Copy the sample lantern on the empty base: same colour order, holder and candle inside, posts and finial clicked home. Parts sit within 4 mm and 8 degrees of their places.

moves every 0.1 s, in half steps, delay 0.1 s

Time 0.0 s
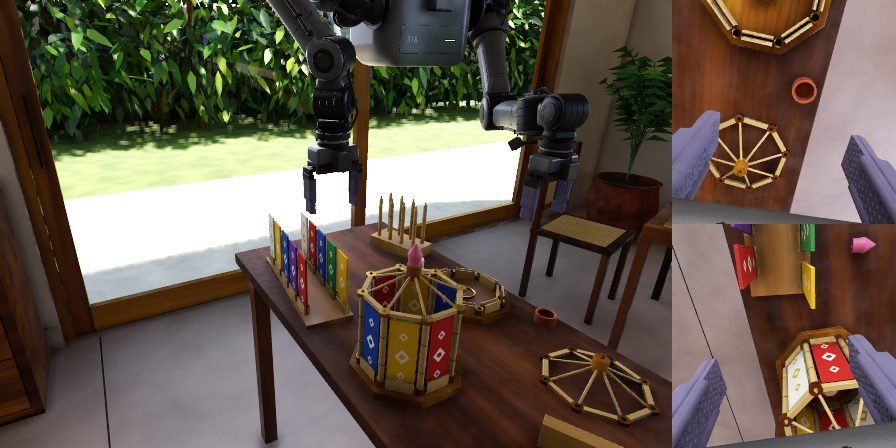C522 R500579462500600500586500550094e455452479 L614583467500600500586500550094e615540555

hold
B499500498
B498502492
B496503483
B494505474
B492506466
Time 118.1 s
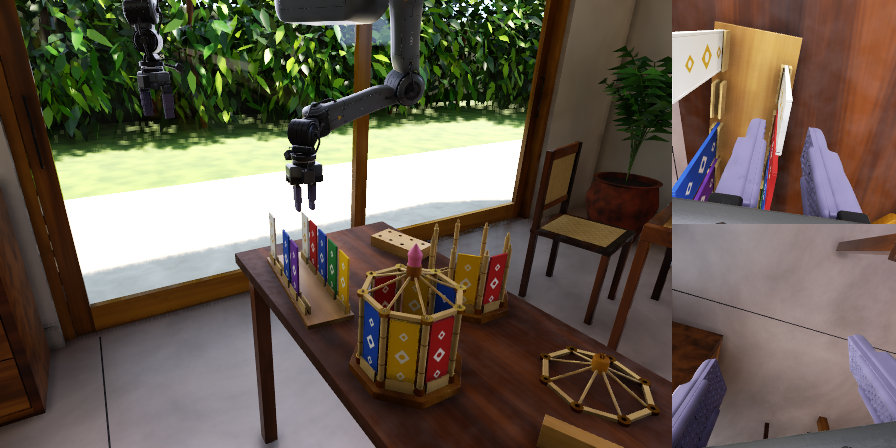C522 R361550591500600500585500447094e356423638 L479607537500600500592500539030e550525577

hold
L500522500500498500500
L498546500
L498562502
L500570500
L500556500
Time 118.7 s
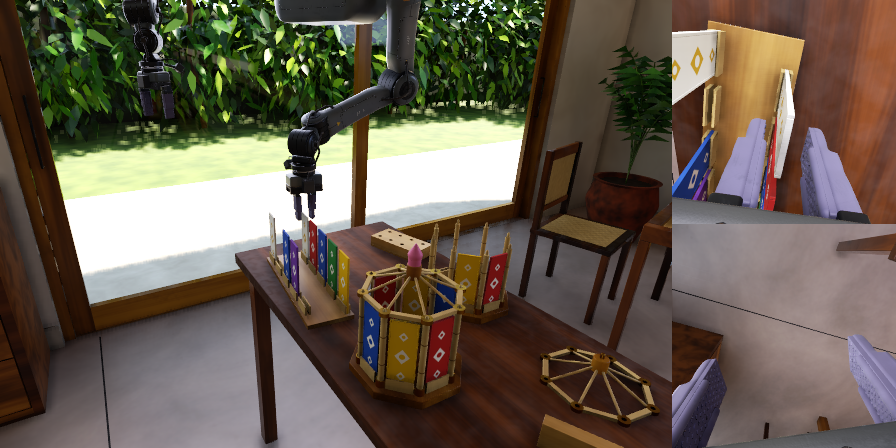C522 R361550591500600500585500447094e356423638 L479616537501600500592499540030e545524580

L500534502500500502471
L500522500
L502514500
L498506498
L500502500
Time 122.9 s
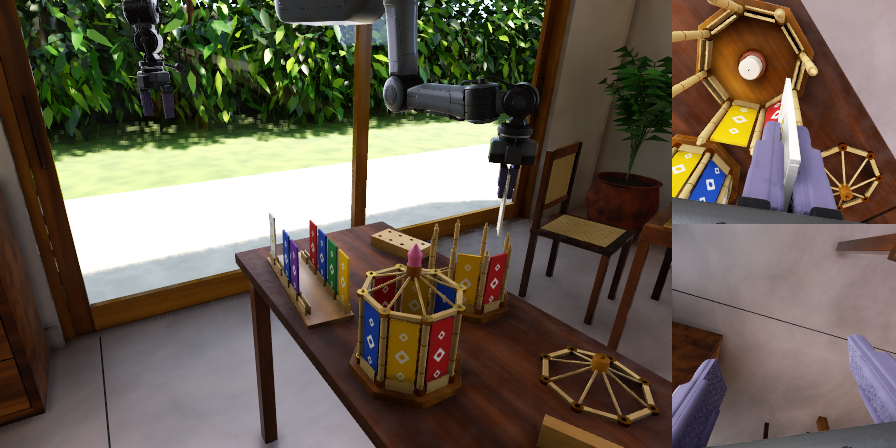C522 R361550591500600500585500447094e356423638 L602580486500600500596501472009e548527556

hold
hold
L500500500
L502504498
L500524500
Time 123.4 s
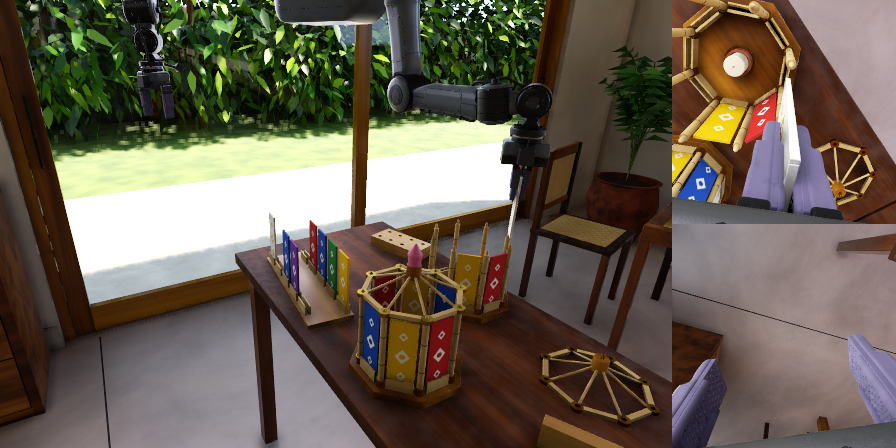C522 R361550591500600500585500447094e356423638 L606580484500600500596500470009e550527552

L500546502
L500570504
L500590502500502498500
L500598500
L500596498
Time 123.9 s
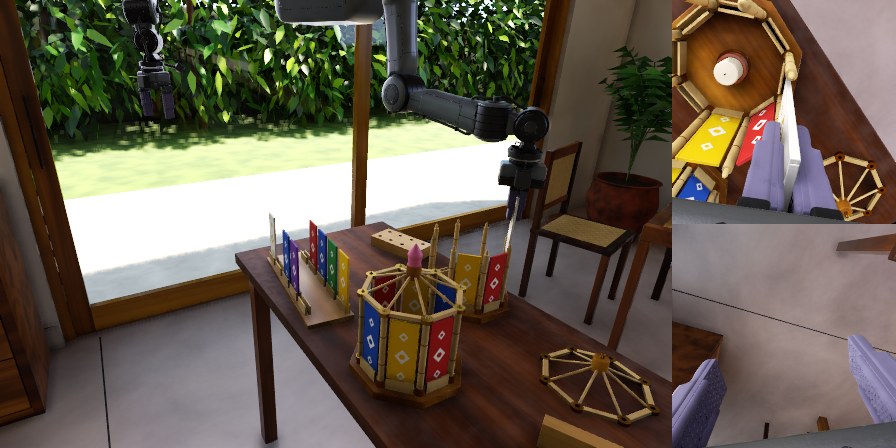C522 R361550591500600500585500447094e356423638 L606595484499600501595501470009e545527547

L502590498
L500582500
L500558500
L500536500
L502526500
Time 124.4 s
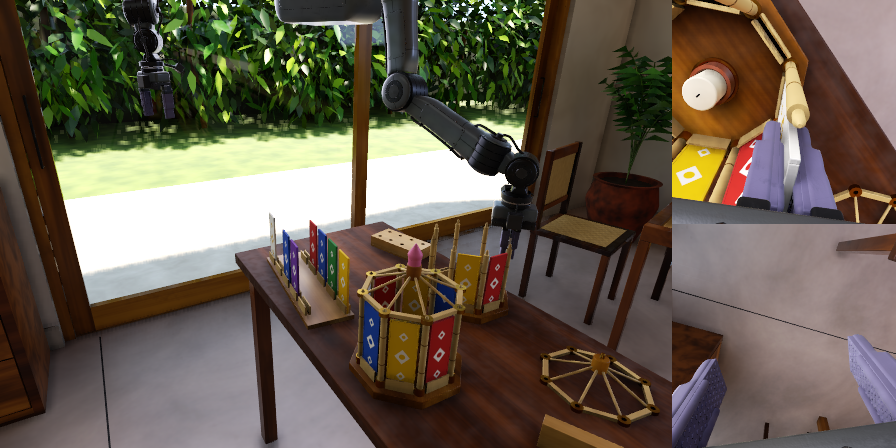C522 R361550591500600500585500447094e356423638 L606618484500600501595500470009e545526538

L500524500e506494482
L500522500
L500518500
L500510502
hold
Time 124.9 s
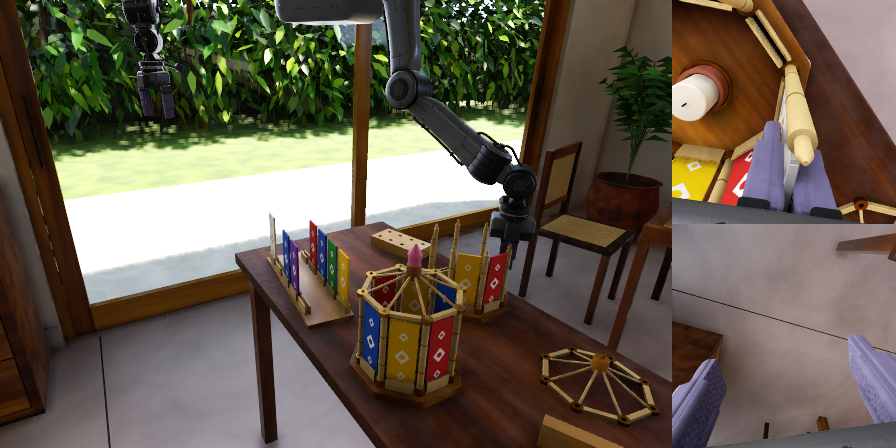C522 R361550591500600500585500447094e356423638 L606625484500600501595500470009e547524535

hold
L500502500500498500516
hold
L500502500500500500500
hold
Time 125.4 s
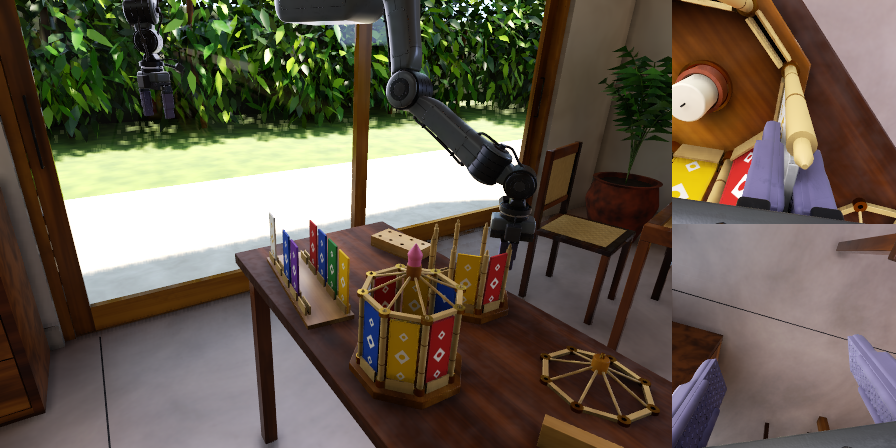C522 R361550591500600500585500447094e356423638 L606625484500600501595500470012e547524534

hold
hold
hold
hold
L500476502
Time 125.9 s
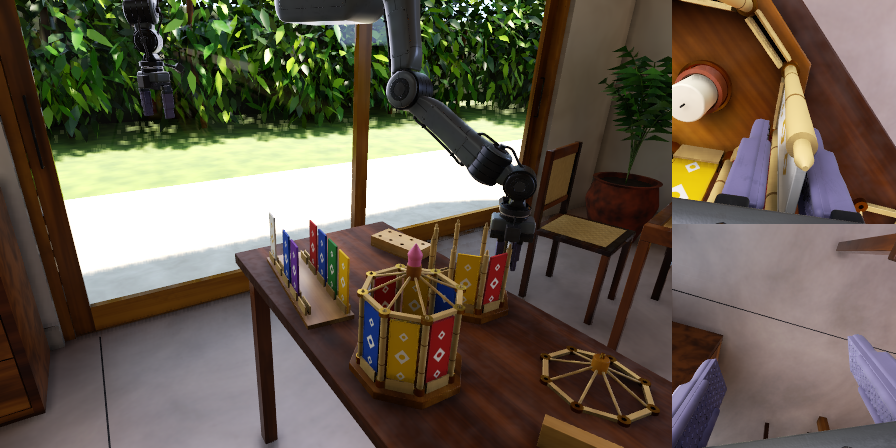C522 R361550591500600500585500447094e356423638 L606625484500600501595500470025e548524534

L500446502
L502422500
L500412498
L498442498e499506532
L498480500e507504527
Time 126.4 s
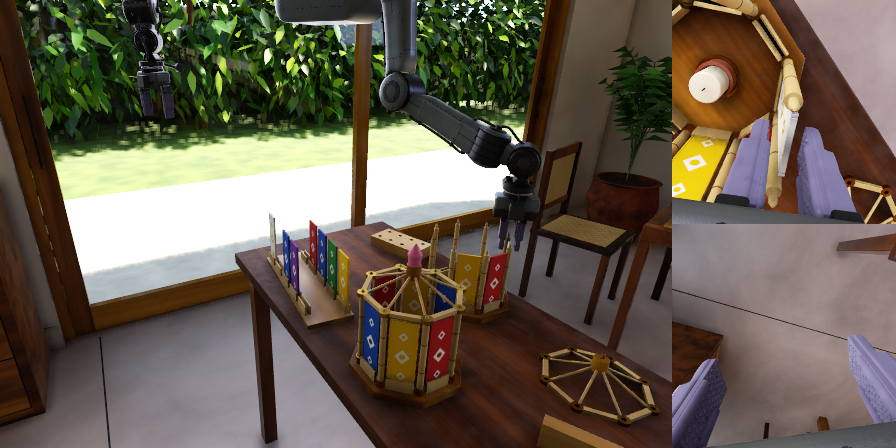C522 R361550591500600500585500447094e356423638 L606609484500600500595500470025e544526541

Le510504523
Le510502519
Le512500517
Le514500518
L494482501498508500505
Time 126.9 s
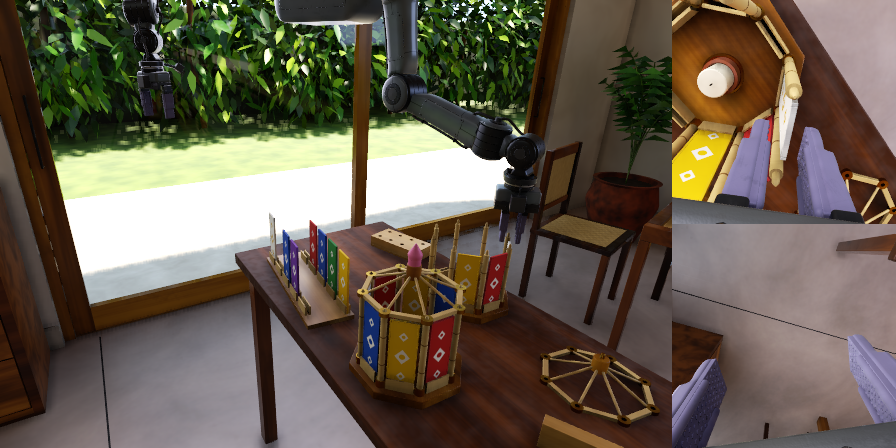C522 R361550591500600500585500447094e356423638 L606607484500600501595500470025e547527548

L478446504498522500500
L451440509500538502500
L422468514500552502500
L404496518500560500500
L395510522502562500500
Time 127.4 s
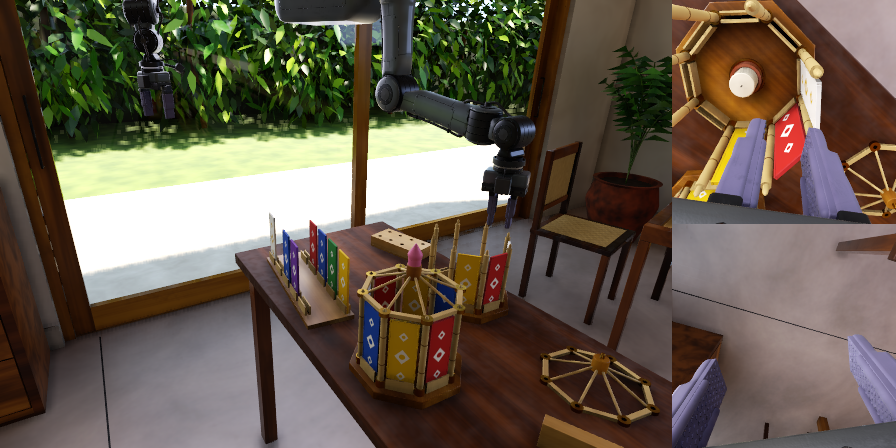C522 R361550590500600500585500447094e356423638 L596597486500600500584500446030e541528557

L397512520502562500500
L398512518500562502500
L395512520500562502500
L395512520500562502500
L398510518500562502500
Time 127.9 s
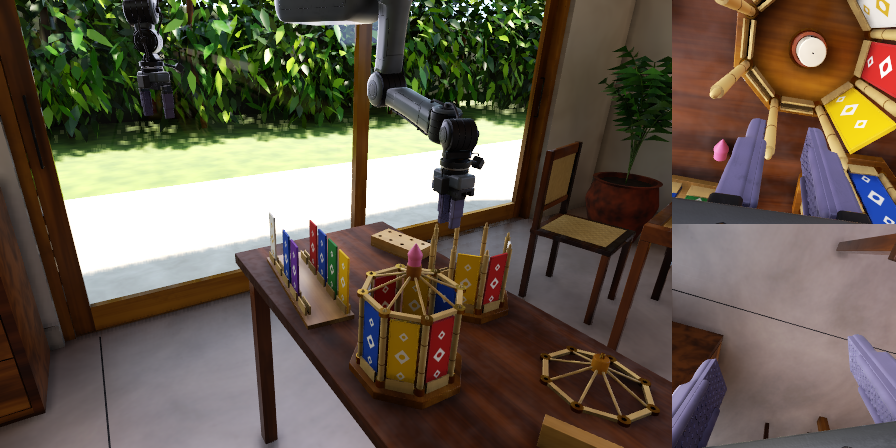C522 R361550591500600500585500447094e356423638 L567599491501600501539500408030e537526574

L398510518500562502500
L398512518500562502500
L400512518500560502500
L398510518500562500500
L398510518500562500500
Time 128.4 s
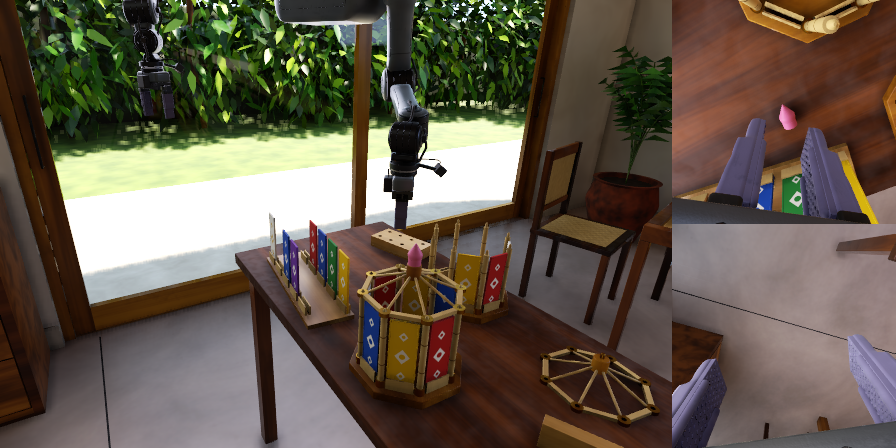C522 R361550591500600500585500447094e356423638 L539602497500600500480500402030e548523582

L398512518500562502500
L398512518500560502500
L398510518500560502500
L398510516500562502500
L406510515500558500500
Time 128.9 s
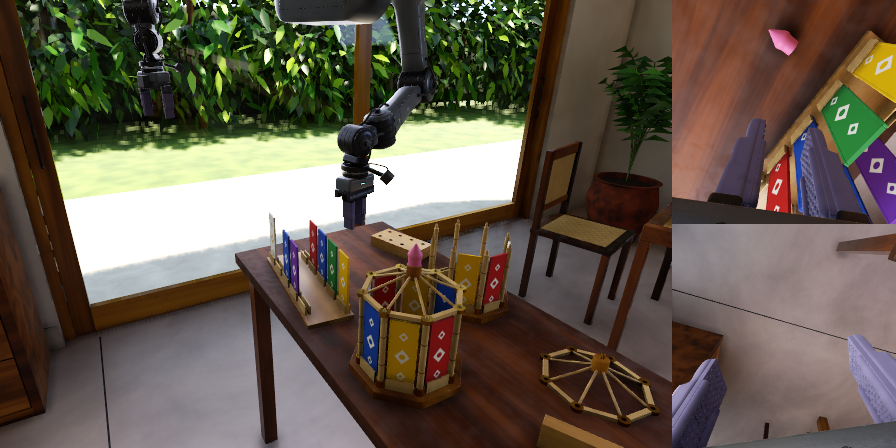C522 R361550591500600500585500447094e356423638 L510605502500600500429500430030e559524572

L424508512500546500500
L451506507500530502500
L480502502
L496500500502502500500
hold
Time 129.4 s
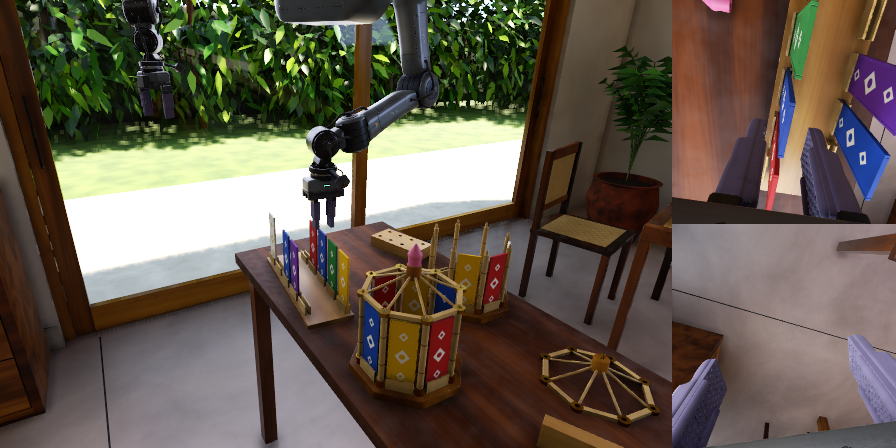C522 R361550591500600500585500447094e356423638 L493607505500600499408500460030e558526560

L500500500500500500500
hold
hold
L496522500
L492544501
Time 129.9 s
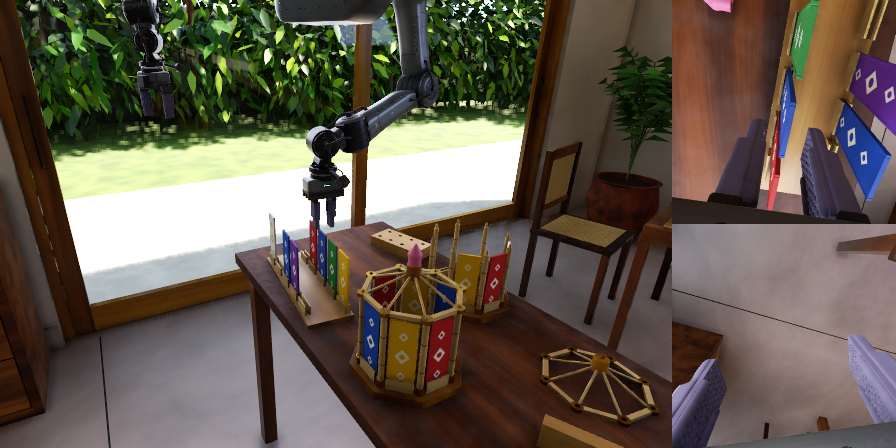C522 R361550591500600500585500447094e356423638 L493607505500600500408500460030e557526561

L494562499500502500500
L500570500
L502556500
L500536500500500502471
L500520500
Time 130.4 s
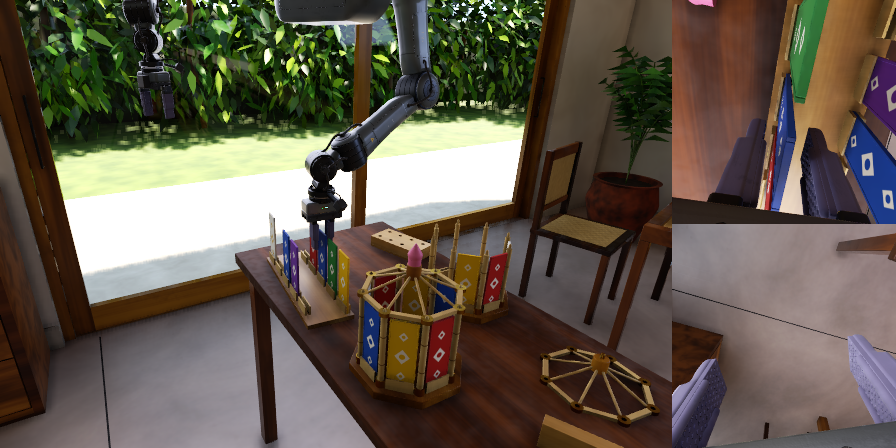C522 R361550591500600500585500447094e356423638 L492623505501600500408501461030e556526552

L500512498
L500506500
hold
hold
hold
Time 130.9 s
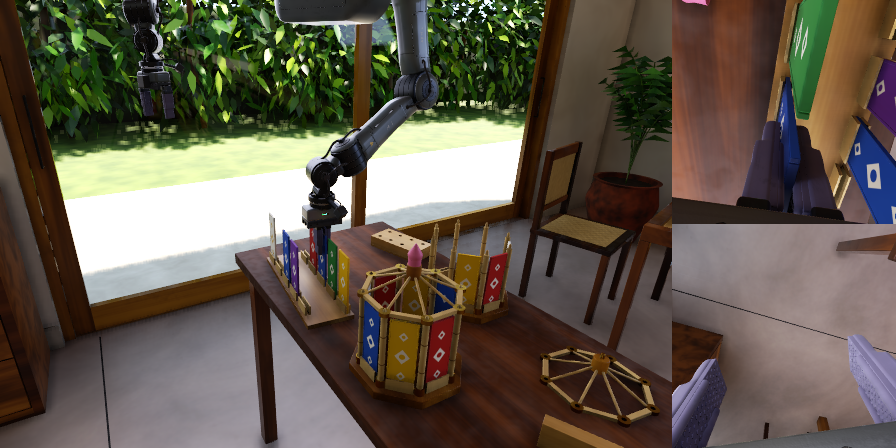C522 R361550591500600500585500447094e356423638 L492626505500600500408500461009e555526551

L500502500500500500500
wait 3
Le511496475
Le517492453
L498502500e515490451
Le513490451
Le511488449
